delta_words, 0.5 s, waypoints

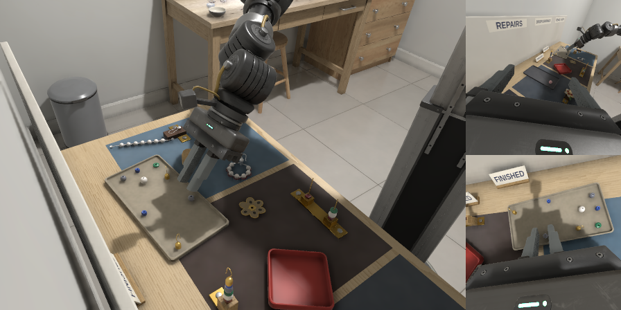R -58 450 450, -46 79 -41, -66 0 75, 19. L 359 293 14, -88 24 41, 43 7 90, 110. Base. Camera 507, 3 65 76, 100 -4 0

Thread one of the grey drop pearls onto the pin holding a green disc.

R right 1 down 36 near 2 tipaway 0 L right 0 B500500500
